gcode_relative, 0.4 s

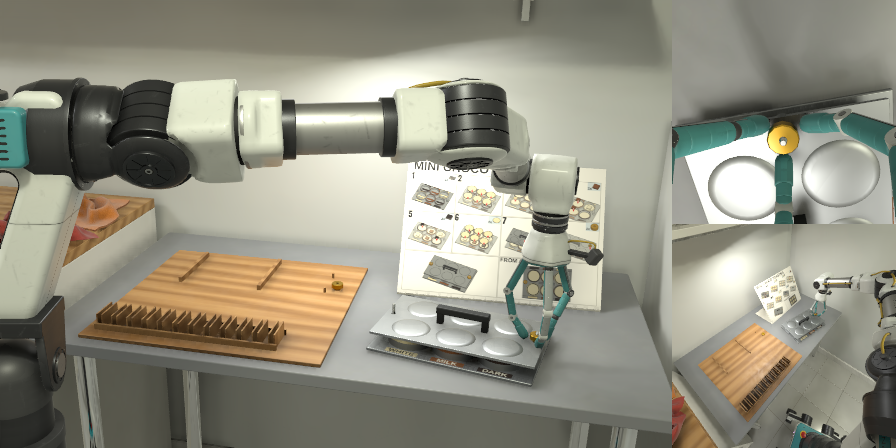R 309 -805 806, 0 1 -100, -40 92 1, 29, tips 0 -20 200, 19 11 200, -18 11 199. Base. Camera -870 -398 1421, 95 -4 -32, -3 -100 1

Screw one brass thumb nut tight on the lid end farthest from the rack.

G91 G1 X-0.1 Y-0.7 Z0.3 A-0.4 B-0.1 C18.4 S8.3
M100 (thumb) 0.0 2.5 -0.8
M100 (index) -5.1 -2.5 -0.9
M100 (middle) 4.2 -2.2 -0.9
